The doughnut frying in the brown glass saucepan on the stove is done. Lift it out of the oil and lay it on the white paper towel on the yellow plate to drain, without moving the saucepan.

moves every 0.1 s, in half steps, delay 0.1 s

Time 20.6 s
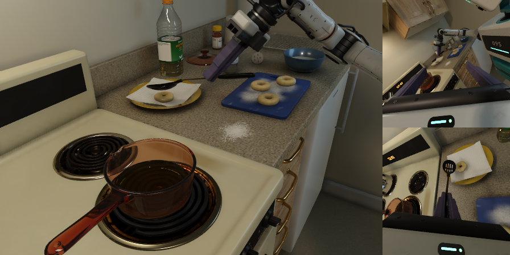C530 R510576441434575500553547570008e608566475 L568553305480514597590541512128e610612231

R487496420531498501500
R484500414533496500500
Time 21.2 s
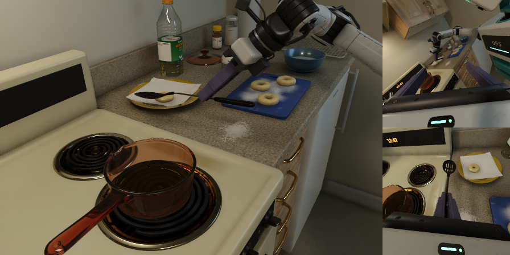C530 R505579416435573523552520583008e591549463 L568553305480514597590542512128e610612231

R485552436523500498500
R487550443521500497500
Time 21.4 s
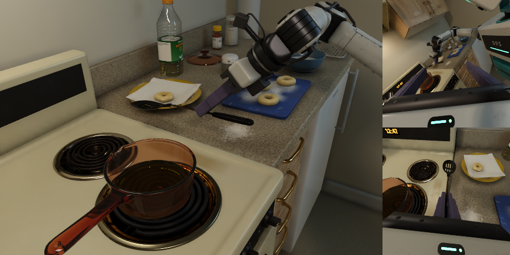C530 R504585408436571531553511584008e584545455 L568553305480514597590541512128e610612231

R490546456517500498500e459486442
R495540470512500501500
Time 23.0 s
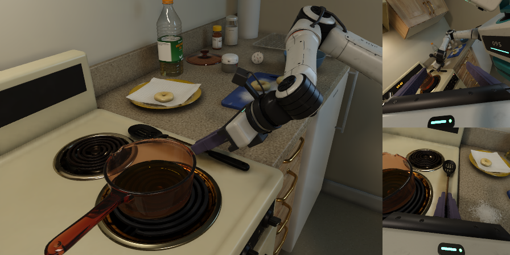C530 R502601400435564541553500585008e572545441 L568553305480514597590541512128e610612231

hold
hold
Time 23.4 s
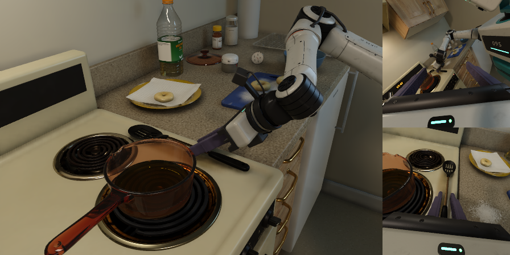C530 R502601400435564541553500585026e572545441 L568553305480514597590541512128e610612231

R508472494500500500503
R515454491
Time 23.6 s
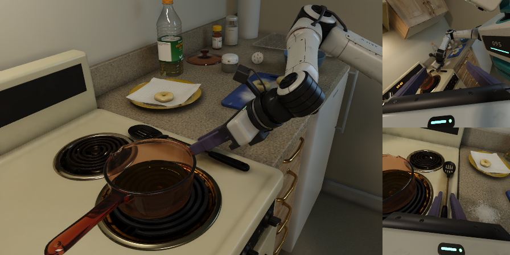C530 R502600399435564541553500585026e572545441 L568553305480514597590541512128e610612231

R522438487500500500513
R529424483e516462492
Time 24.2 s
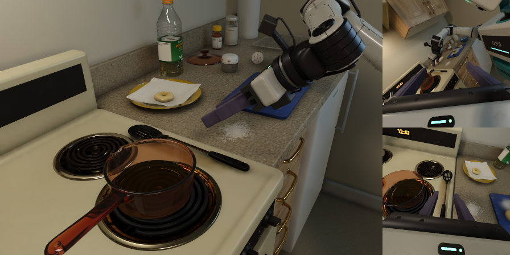C530 R511576394435564541553500585055e576534439 L568553305480514597590541512128e610612231

R510474494e519468490
R504490499
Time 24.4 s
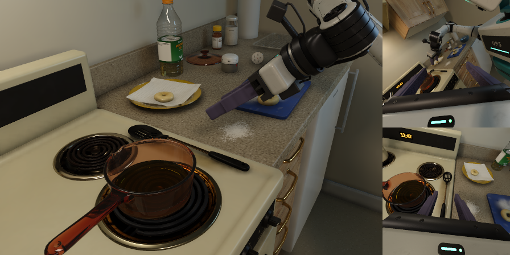C530 R513572392435564540553500585055e579529437 L568553305480514597590541512128e610612231

R500498500
hold
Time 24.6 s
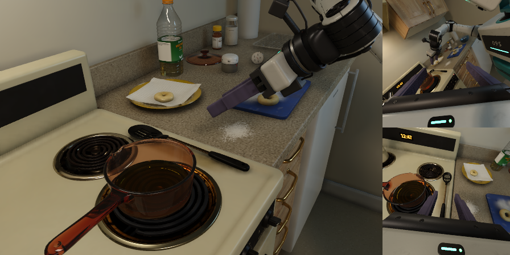C530 R513571392435564541553500585055e580528437 L568553305480514597590541512128e610612231

hold
hold
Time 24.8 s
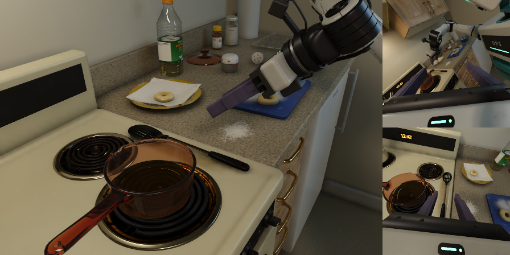C530 R513571392435564541553500585055e580528437 L568553305480514597590541512128e610612231

hold
hold
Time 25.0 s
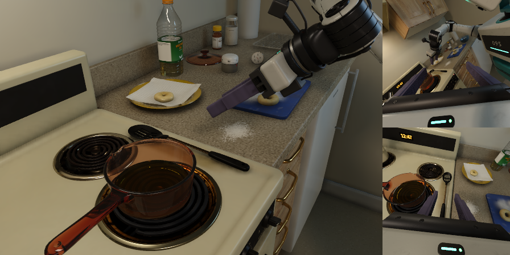C530 R513571392435564541553500585055e580528437 L568553305480514597590541512128e610612231

hold
hold
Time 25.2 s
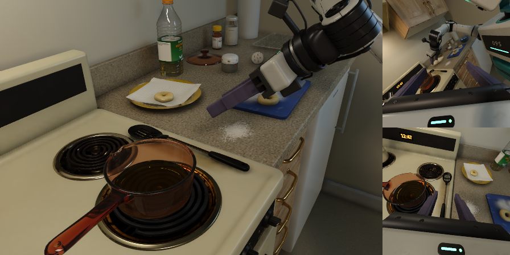C530 R513571392435564541553500585055e580528437 L568553305480514597590541512128e610612231

hold
hold
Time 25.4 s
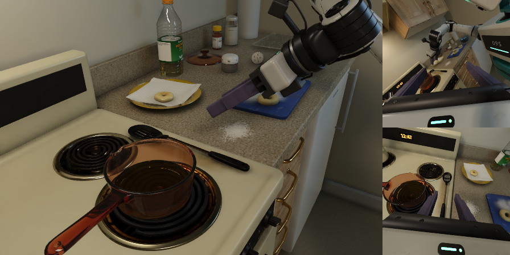C530 R513571392435564541553500585055e580528437 L568553305480514597590541512128e610612231

hold
hold
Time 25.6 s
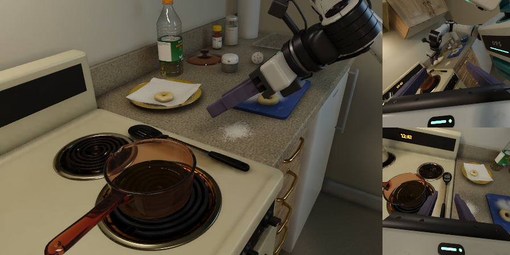C530 R513571392435564541553500585055e580528437 L568553305480514597590541512128e610612231

hold
hold
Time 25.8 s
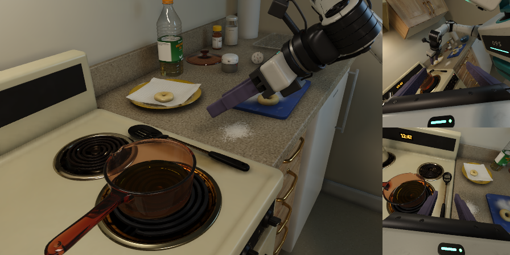C530 R513571392435564541553500585055e580528437 L568553305480514597590541512128e610612231

hold
hold
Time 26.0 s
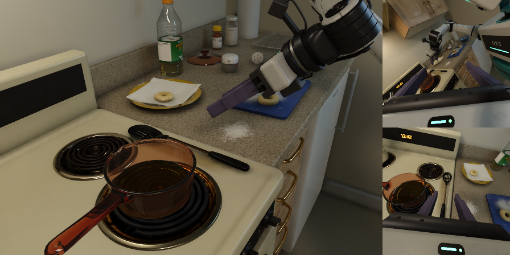C530 R513571392435564541553500585055e580528437 L568553305480514597590541512128e610612231

done
